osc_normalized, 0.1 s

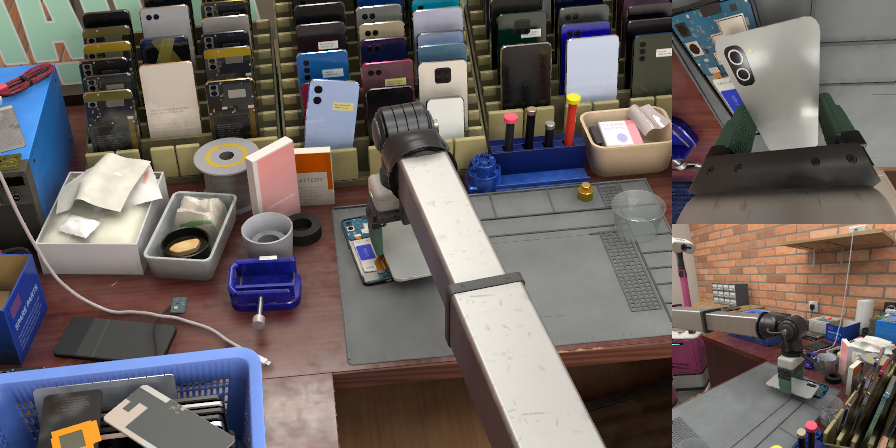R 560 828 37, 0 0 -100, 80 -59 -1, 78. Camera -433 4 1052, 57 55 -61, 66 -75 -7

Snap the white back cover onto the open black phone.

[-0.028, 0.061, -0.008, 0.000, 0.000, 0.000, -0.47]
